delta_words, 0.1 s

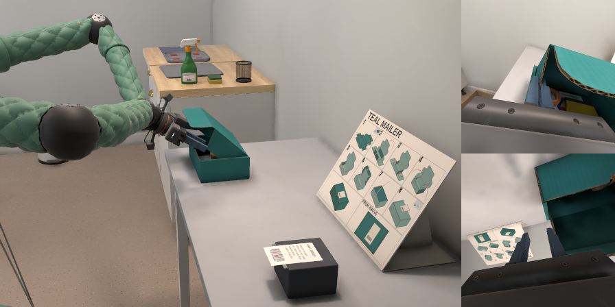R -90 560 1539, 83 54 15, -17 -2 99, 35. L -107 589 1803, 94 24 24, 25 -3 -97, 2. Base. Camera 700, 0 36 93, 100 0 0

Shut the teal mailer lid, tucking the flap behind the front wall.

R right 32 up 8 near 30 tipnear 1 ccw 1 tipleft 5 L right 1 down 2 near 1 tipleft 1 close 2 B500500500
